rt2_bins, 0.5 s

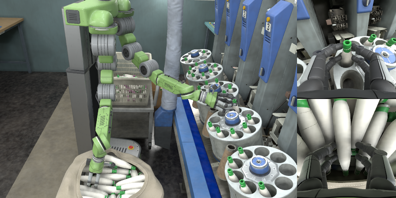R 80 -492 562, -23 -5 -97, 20 -98 0, 46, tips 19 -32 147, 18 30 146, -18 32 147, -18 -32 147. L 766 -168 910, 98 -15 -10, -17 -98 -13, 16, tips 19 17 145, 18 -15 145, -18 -20 147, -18 21 146. Base. Camera 464 -1323 1566, -12 86 -50, 99 15 3

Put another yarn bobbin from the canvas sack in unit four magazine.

0 127 128 124 128 128 128 206 128 134 126 128 121 127 128 121 127 128 136 126 128 128 128 128 128 128 188 128 134 129 128 120 129 128 123 128 128 133 128 128 128 128
